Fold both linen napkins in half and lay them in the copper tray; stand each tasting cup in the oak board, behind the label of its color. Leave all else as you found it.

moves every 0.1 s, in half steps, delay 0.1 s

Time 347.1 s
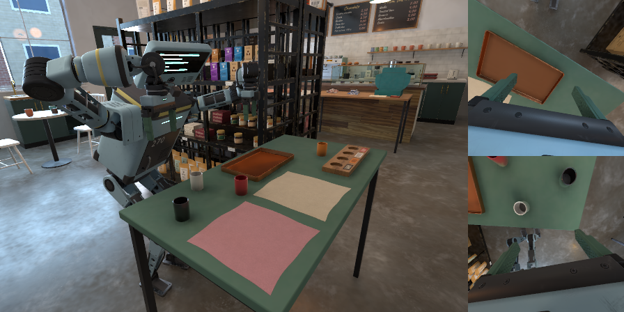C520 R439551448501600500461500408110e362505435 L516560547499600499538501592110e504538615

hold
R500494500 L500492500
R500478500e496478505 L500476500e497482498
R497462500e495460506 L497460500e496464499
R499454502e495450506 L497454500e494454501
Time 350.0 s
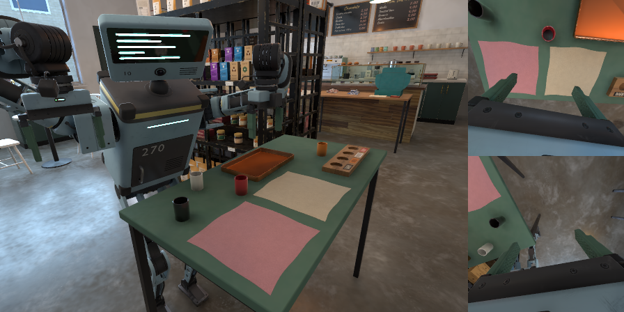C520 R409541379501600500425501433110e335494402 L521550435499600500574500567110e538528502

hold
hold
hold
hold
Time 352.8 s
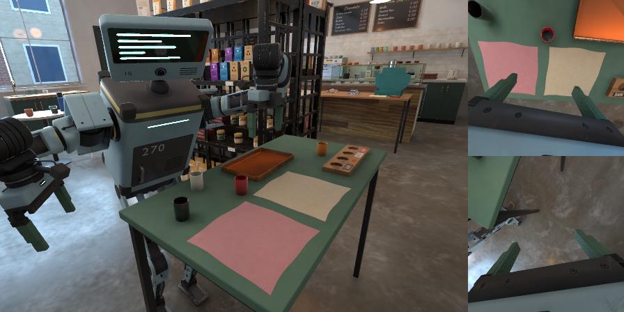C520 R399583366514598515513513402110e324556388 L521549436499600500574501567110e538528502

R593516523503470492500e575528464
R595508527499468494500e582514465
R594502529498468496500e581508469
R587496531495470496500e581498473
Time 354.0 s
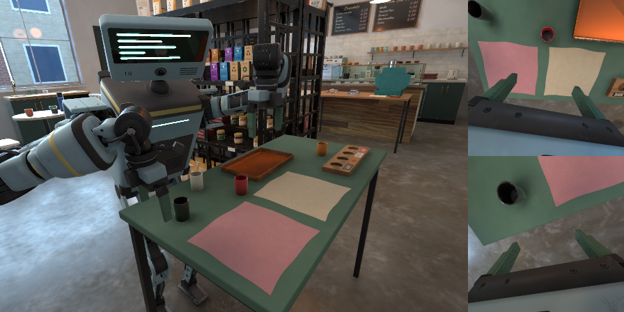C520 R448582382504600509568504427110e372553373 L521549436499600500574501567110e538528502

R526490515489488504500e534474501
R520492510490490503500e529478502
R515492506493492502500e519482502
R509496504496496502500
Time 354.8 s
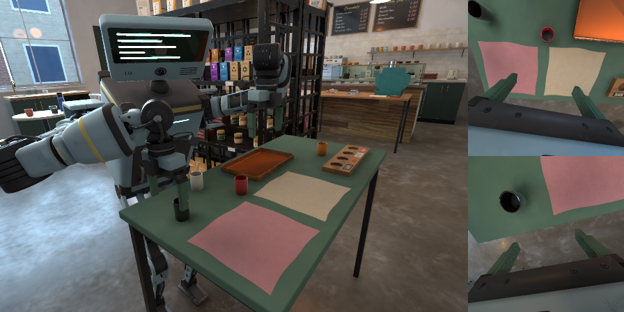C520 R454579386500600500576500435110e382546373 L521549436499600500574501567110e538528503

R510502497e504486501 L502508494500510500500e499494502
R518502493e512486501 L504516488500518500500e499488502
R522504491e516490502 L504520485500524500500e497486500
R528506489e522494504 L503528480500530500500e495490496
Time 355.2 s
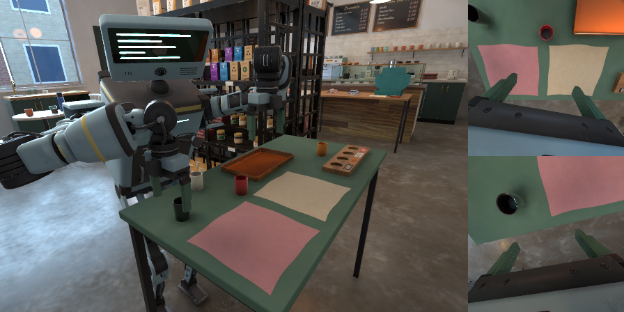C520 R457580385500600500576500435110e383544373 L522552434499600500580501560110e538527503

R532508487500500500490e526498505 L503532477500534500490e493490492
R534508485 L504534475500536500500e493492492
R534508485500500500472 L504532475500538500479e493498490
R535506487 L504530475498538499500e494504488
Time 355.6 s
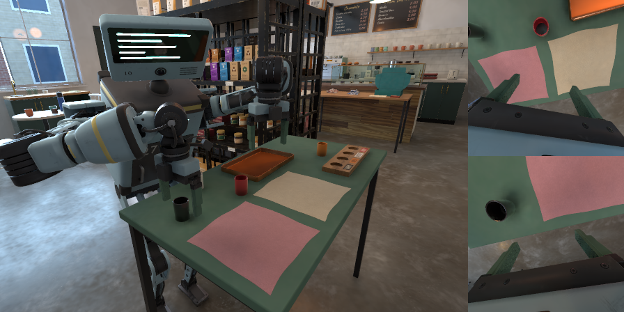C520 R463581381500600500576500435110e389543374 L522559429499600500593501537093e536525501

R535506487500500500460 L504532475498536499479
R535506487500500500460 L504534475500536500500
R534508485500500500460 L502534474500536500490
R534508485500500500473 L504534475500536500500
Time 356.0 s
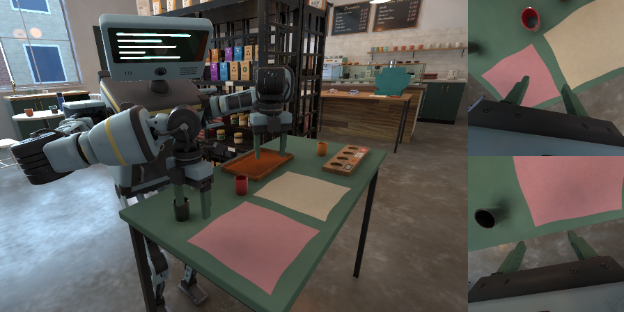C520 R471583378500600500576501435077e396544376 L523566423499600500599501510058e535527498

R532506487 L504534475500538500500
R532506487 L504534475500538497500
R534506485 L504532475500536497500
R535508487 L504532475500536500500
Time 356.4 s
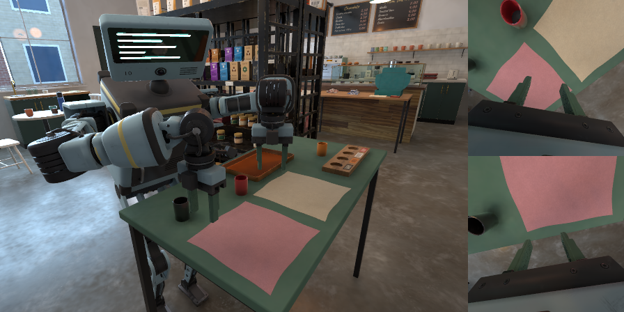C520 R478584375500600501576501435057e402544378 L524573418500600500598500482058e533532493

R535508487 L504532475500536500500
R535508487 L504534475500538500500e487512480
R534506485 L504534475500538500500e486508479
R532508487 L503534477500534500500e486512479
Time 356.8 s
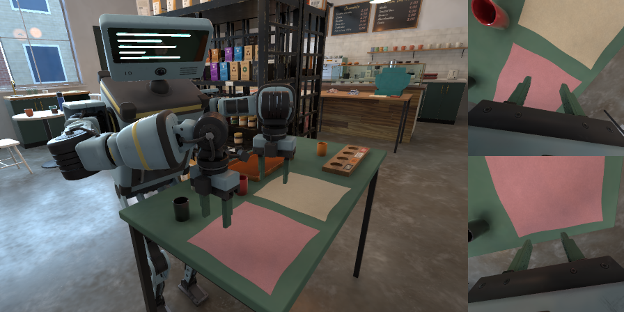C520 R485586372500600500576501435057e410544381 L524580413499600500590501456058e530535489

R528512489 L504536478498532499500e489518482
R524522491 L503540482498526499500
R519532492 L501544488500520500500
R511534496 L500542493500512500500
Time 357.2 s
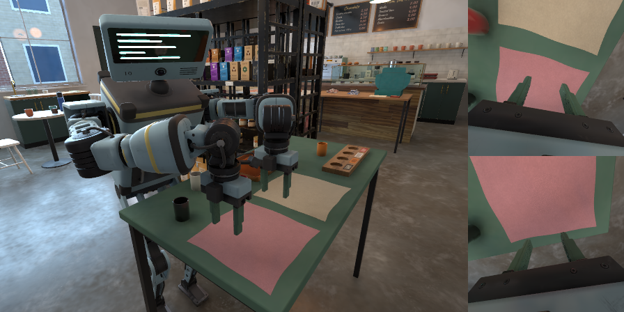C520 R491589369500600500576500435057e417545385 L525589408500600500578500438058e528539485

R504536498 L501540496
R502530501 L501530498
R500520500 L500520500
R500510500
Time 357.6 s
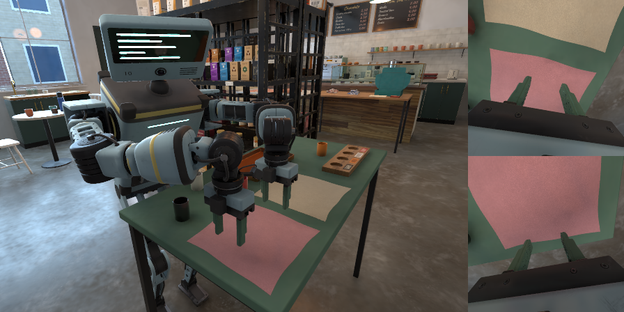C520 R492596369500600500576500435057e418548386 L525596407499600500576500435058e527543484

L500502500
hold
hold
R500506500500498500500 L499508502
R500516497 L498518503
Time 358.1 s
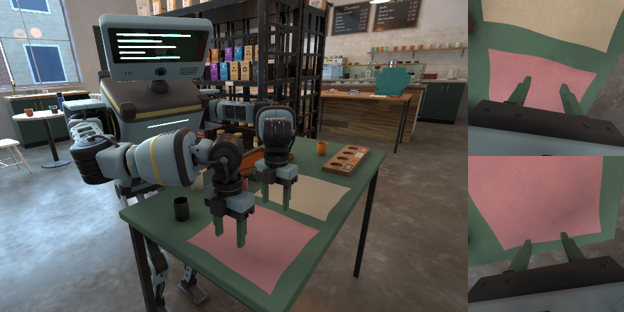C520 R492597369500600500576500435057e418549386 L525597407500600500576500435058e527544484

R501528496 L496528505
R501534496500498500500 L496536505500498500500
R501538496e502512501 L496540505
R501540496 L498540503500498500500
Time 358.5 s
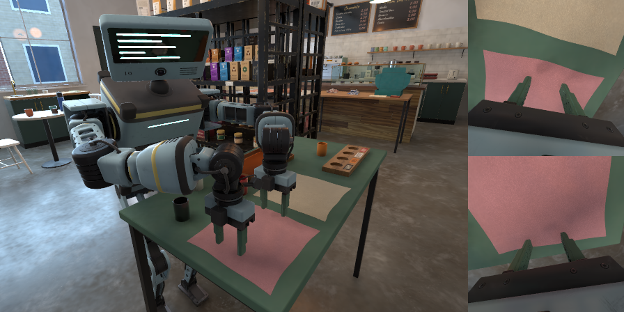C520 R492603368500600500577500436057e418552386 L524603408499600500577500436058e528547485

R500532497 L499532502
R500524500 L500524500
R500514500 L500516500
R500512500 L500512500
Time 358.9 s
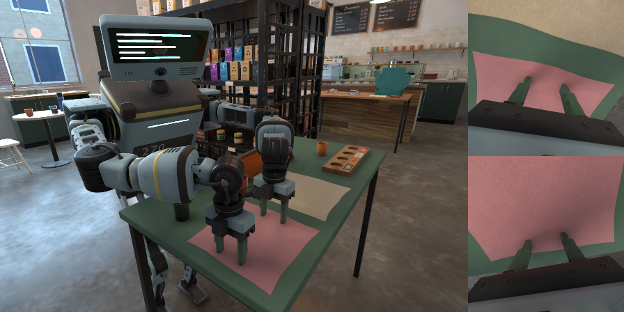C520 R492609368500600500577500436057e418554386 L524609409499600500577500436057e528551485

R500514500 L500512500
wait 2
R500512500
R500512500500500500490 L500512500501500498490
R500514500501500498490 L500514500501500498490
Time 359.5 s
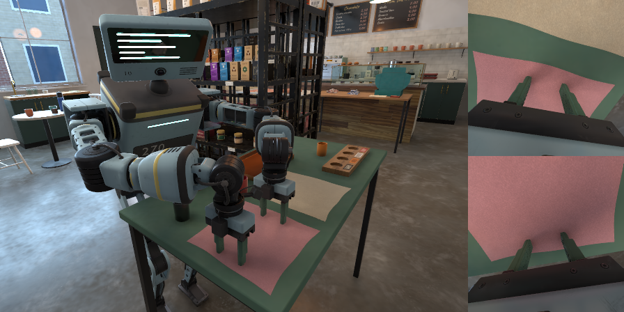C520 R492609368500600500577500436057e418554387 L524609409499600500577501436057e528551485

R500514500501500498490 L500514500500500500490
R501514498500500500490 L503514500500500500490
R502512497500500500490 L503512500501500498490
R502512497500500500490 L503510500501500498490
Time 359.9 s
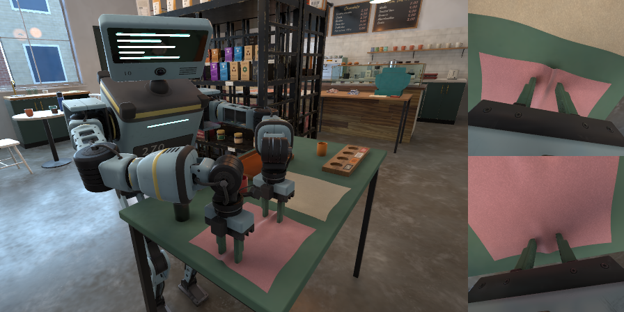C520 R492609368500600500577500436039e418554386 L524609409499600500577501436039e528551485

R502510497500500500490 L504510498500500500490
R501510498500500500490 L504508498500500500490
R501508498500500500490 L503508500500500500490
R500506497500500500490 L503506500501500498490
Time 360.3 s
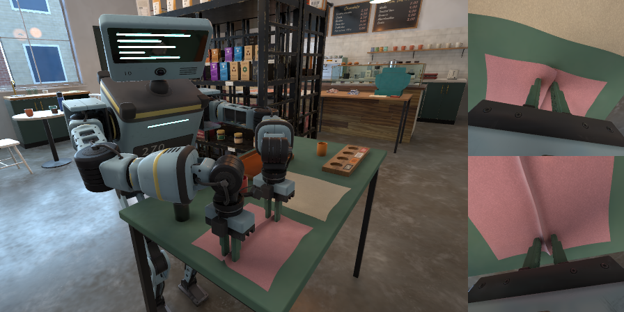C520 R492609368500600500577500436020e418554386 L524609409499600500577501436020e528551485

R500502497500500500491 L503502500501500498492
R500492497500500500495 L501492498500500500495
R501484498 L500484500e503484502
R500486500498500499495 L500484500500500500495
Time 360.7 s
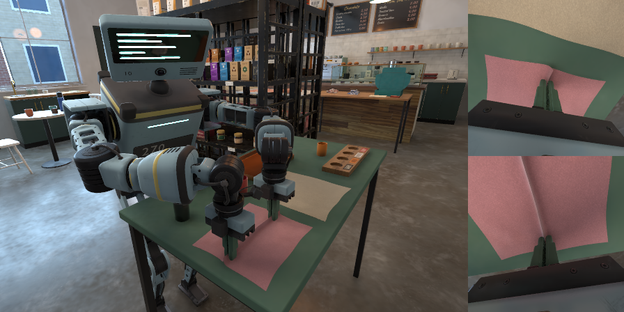C520 R492608367500600500577500436002e418554386 L524609409499600500577501436002e528551485

hold
hold
hold
hold
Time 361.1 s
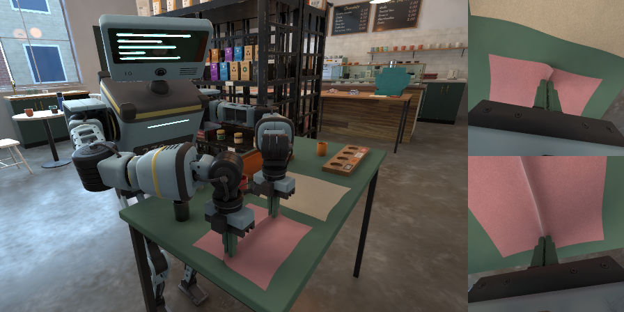C520 R492607368500600500577499436002e417553386 L524607409499600500577501436002e528549485

hold
R500492500 L500492500
R500480500 L500480500
R500462500 L500462500
R500446500 L499446502
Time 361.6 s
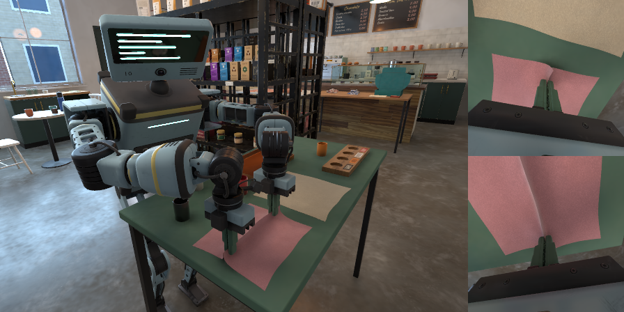C520 R492604368501600499577499436002e418553386 L524604409499600500577501436002e528548485

R500426500 L499426502
R500410500e509450504 L500410500
R498400499e510440507 L500398500
R498398499499500502500e513440512 L500396500
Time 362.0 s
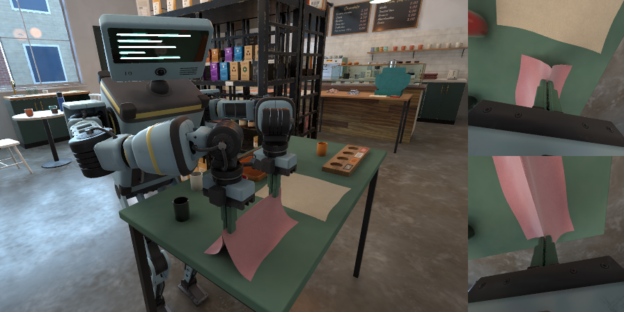C520 R492587368501600500577499436002e418545386 L524587409499600500577501436002e528541485

R498406499e514448515 L500404500
R500420500e515458516 L499418502
R501440498e514468515 L500440500
R501464498e508478513 L500464500
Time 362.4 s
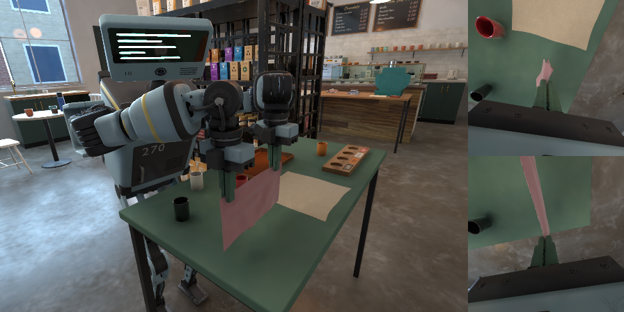C520 R492567368500600500577499436002e421534389 L524567409499600500577501436002e525530484

R500484500 L500484500
R500496500 L500496500
hold
hold
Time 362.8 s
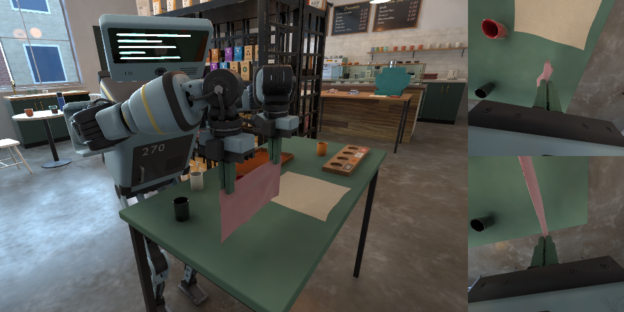C520 R492564368500600500577499436002e422531391 L524564409499600500577501436002e523527483

hold
B500501501
B499504502
R500500500 B498510505
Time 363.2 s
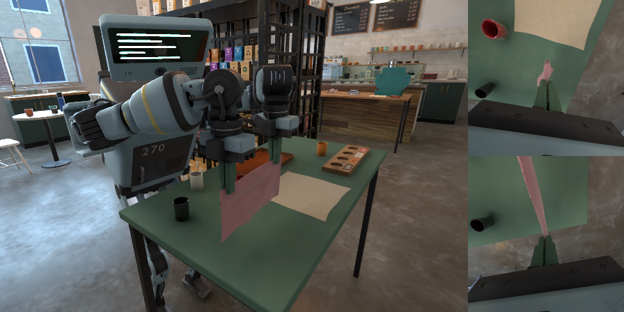C520 R492564368500600500577499437002e422530391 L524564409499600501577501436002e523527483

B497517509
B496523512
B495528515
B494531517
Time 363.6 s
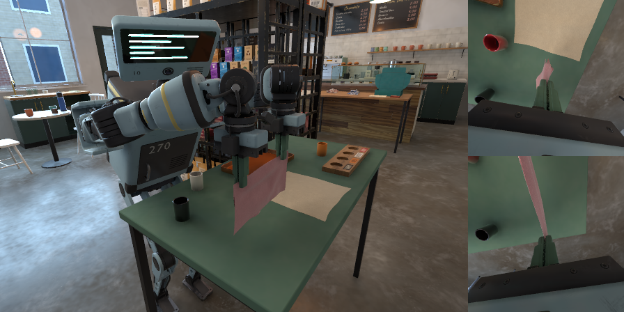C520 R501564377500600500579499439002e429531396 L532564419499600501579501438002e528527491

B493533518
B493535518
B494535518
L502500501 B494533518
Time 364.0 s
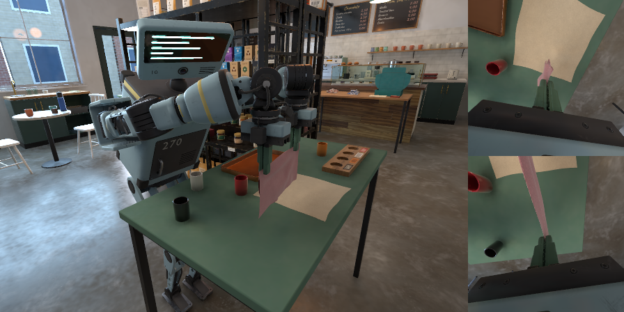C520 R517564394500600500582499443002e443530409 L545564438499600500582501443002e537527509

B494530517
B495527515
B496522512
B497517509
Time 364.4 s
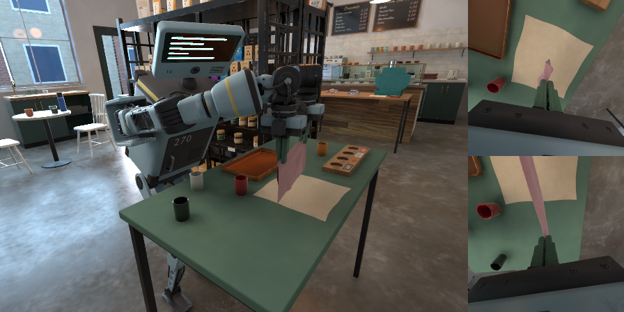C520 R530564410500600499585499447002e457530422 L557564455499600500585501447002e545527527

B498511505
hold
hold
hold
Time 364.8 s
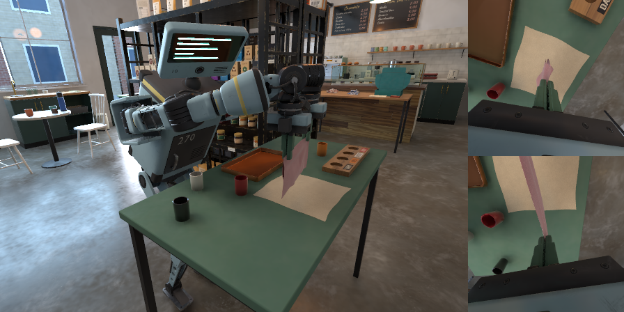C520 R534564415500600499586499448002e462530427 L560564460499600500585501448002e548527533

hold
hold
hold
hold
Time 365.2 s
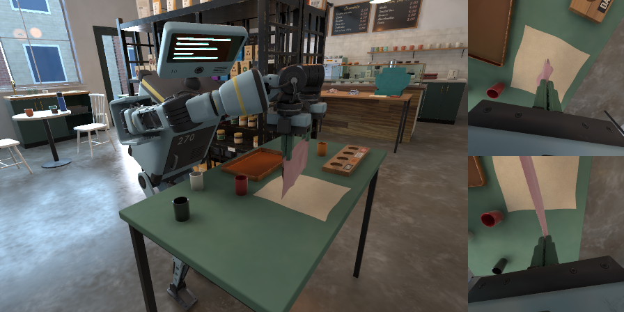C520 R534564414500600500586499448002e461531427 L560564460499600500585501448002e548527533

R494500511 L497500510
R489500527500502500500 L493500525502502501500
R482498549502502501500 L488500549
R477498570502504501500 L482500567500504503500
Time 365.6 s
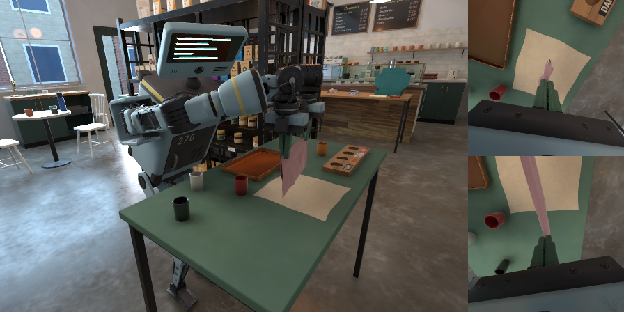C520 R533564418500600500585499447002e460531425 L559564463499600501585501447002e550527536

R469498590502504504500e476476485 L479500584502504504500e540490586
R463498602504504505500e477462490 L476500597504504505500e537486593
R462496607504506505500e488476496 L473498602504504505500e531494594
R462500607e497494500 L473500602504504505500e527502593
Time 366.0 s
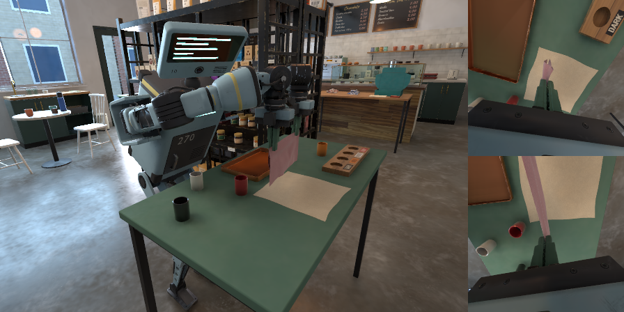C520 R526564438498600501583502445002e455528422 L554564482498600502583503445002e559526553

R462498607503504502500e504492505 L475500602504506505500
R462498607505506504500 L475500602504506505500
R463498608504506505500 L474498603505504504500
R462498609504506505500 L474498603505504504500
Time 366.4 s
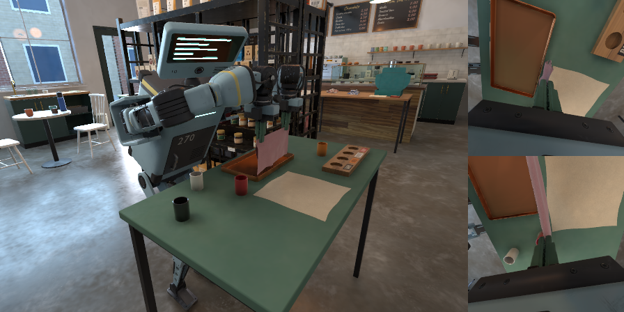C520 R519563461496600503581505442002e456526423 L549564504495600503581506441002e564528573

R462498609502506504500e524486528 L476498605504506505500
R462500607502504504500e526484532 L474498603504506505500
R460502603504504505500e527490533 L472502599505504504500
R457508596505504506500e527494533 L469508594505504504500
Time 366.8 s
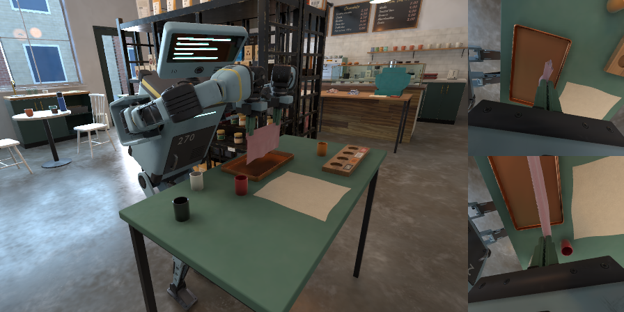C520 R512563485494600505579508439002e461524429 L543564526493600505578509439002e564530592

R451518584507504508500 L461518584507504508500
R447528570506502509500 L457528573508502509500
R449534554507500510500 L455534559510500510500
R453534539507500510500 L459532544508500509500
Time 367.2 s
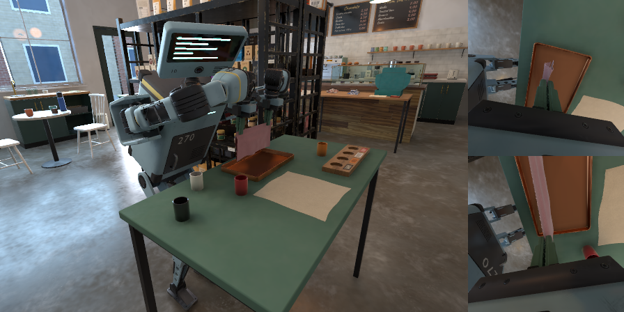C520 R502568502489599510577514438002e466525434 L535568542488599509577515438002e562533607

R462526527506500509500 L468526529507500508500
R474518515502500507500 L480518520505500504500
R486510505 L492510511
R494504501
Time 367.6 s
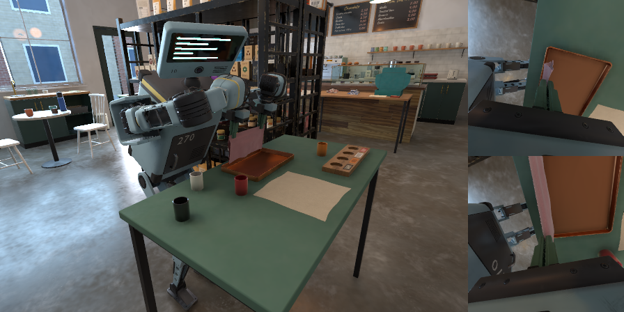C520 R496573508485598514576520438002e467529434 L528573548484598512576520438002e560536612

L503500502
hold
hold
hold
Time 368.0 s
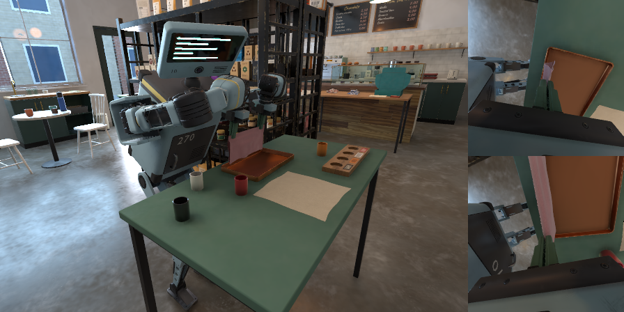C520 R495573508485598514576521438002e468529434 L528573548484598512576520438002e560537612

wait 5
R497502500 L504502505503502500500
R498506503500500503500 L501506508504502501500
R498516503501500506500 L504514508505500504500e496498505
R500524503502500507500e503514500 L508524506506500505500e499504504
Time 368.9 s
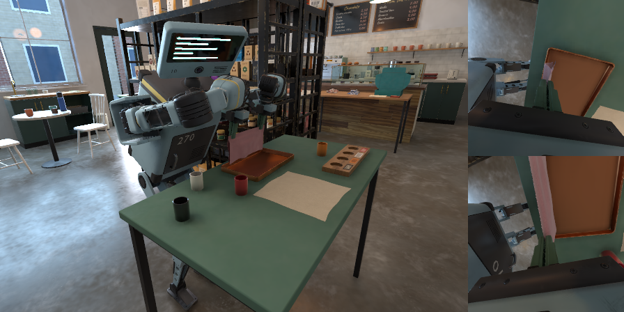C520 R495573509484598514576521438002e468530435 L528574549483598513575521438002e560537612

R505534496506500509500e502522494 L513534500508502506500
R511542488506500512500 L518542493508502509500
R518546483508500513500 L522546487510500510500
R523542480508500513500 L528544483510500510500
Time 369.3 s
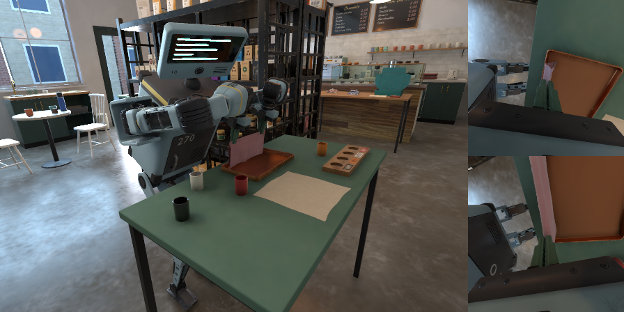C520 R497580509479596518574528439002e469535434 L529581548478596518574528439002e561540612

R525542477508500513500 L530544480510500510500
R527540475509500512500 L531542479510500510500e510512470
R528540473509498512500 L534540478511500508500
R529540472508498513500 L534540478511500508500
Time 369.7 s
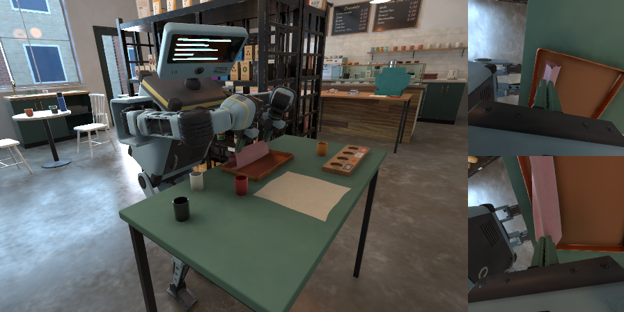C520 R502589504471592525571538441002e469544433 L535590544470592524571539441002e563544606

R529540472508500513500 L533540477512500511500
R531538473508500513500 L534538478510502510500
R531536473508498513500 L535538477510502510500
R531536473509498512500 L535536477510500510500
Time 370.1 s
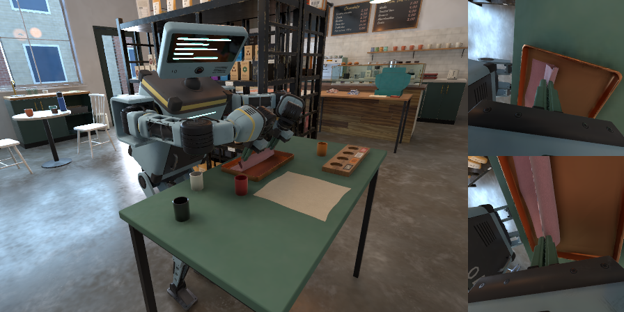C520 R508597499463588531567548444002e469551434 L541597539462587531567549444002e565548598

R528530473507500510500 L531530479510500507500
R524524475504500508500 L527524481506500505500
R517518481501498506500 L521516486505500504500
R512512487500498503514 L516512492503500502514
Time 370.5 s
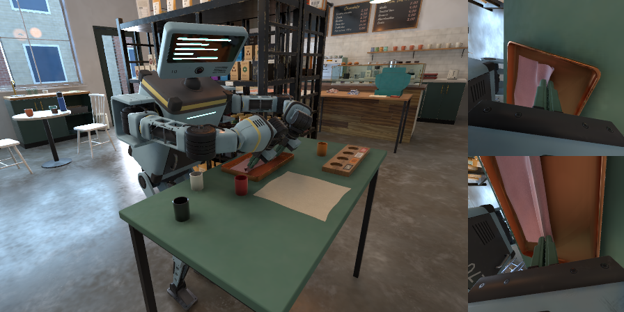C520 R514603494457583537563556447002e471556437 L547604534456583535564556447002e566551590

R506506492500500503513 L511506496501502498513
R502502497500500500500
L500500497500500500500
hold
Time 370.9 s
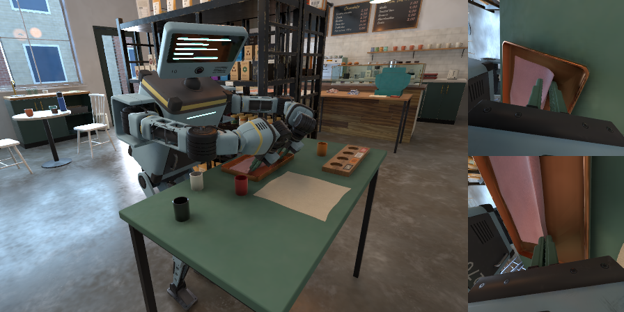C520 R516605492456582537563558448002e472557438 L549605532456582537563557447015e566552588

R502500501
hold
hold
hold
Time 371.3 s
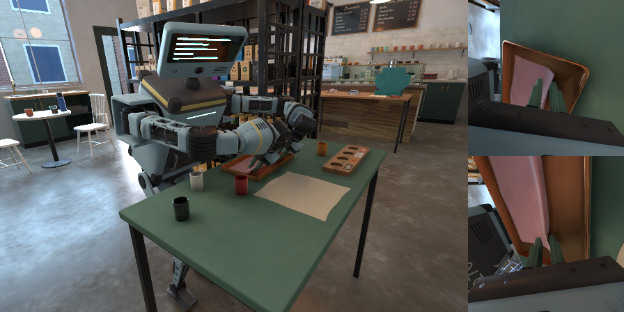C520 R516605492456582537563557448015e472557438 L549605532456582537563557448015e566552588

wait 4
R501500498497500498500 L502500497498500496500
R505500496493500492500 L504500495493500492500
R508502493491500486500e497480490 L506500495488500486500
R509502492485500481500 L510502493485500481500e499484522
R513502490481500475500 L513504490481500475500
